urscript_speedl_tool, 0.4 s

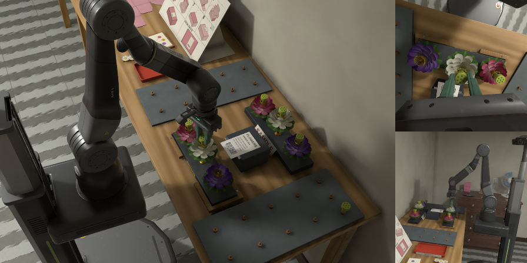R 24 1106 924, 0 100 0, -69 0 72, 26. Base. Camera 2060, 0 76 65, 100 0 0

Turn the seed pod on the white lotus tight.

speedl(in_tool([0.001, 0.000, 0.001, 0.00, 0.01, 0.83]), a=5)
rq_move(224)
set_base([0.000, 0.000, 0.000])
